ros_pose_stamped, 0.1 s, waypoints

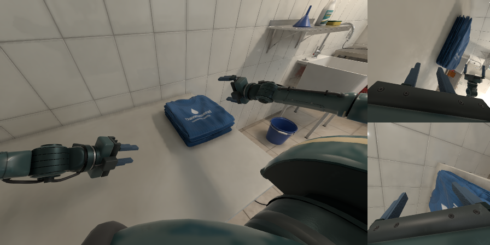R 545 -510 1003, 95 4 -32, -28 -42 -87, 110. L 442 -10 914, 26 -72 -64, 21 -61 77, 41. Base. Head -28 40. Camera 104 -40 1298, 68 -36 -64, -47 -88 0
right_pose: {position: {x: 0.5455, y: -0.5099, z: 1.0030}, orientation: {x: -0.690, y: 0.430, z: -0.481, w: 0.327}}
right_gripper: {position: 0.1098}
left_pose: {position: {x: 0.4419, y: -0.0104, z: 0.9141}, orientation: {x: 0.893, y: 0.153, z: 0.072, w: 0.417}}
left_gripper: {position: 0.0413}
base: {forward: 0.0000, left: 0.0000, turn_left: 0.000}
head: {pan: -0.489, tilt: 0.698}

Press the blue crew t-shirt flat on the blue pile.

right_pose: {position: {x: 0.5516, y: -0.5110, z: 0.9998}, orientation: {x: -0.640, y: 0.464, z: -0.481, w: 0.379}}
left_pose: {position: {x: 0.4417, y: -0.0107, z: 0.9144}, orientation: {x: 0.892, y: 0.162, z: 0.074, w: 0.415}}
base: {forward: 0.0000, left: -0.0001, turn_left: 0.000}
head: {pan: -0.477, tilt: 0.697}
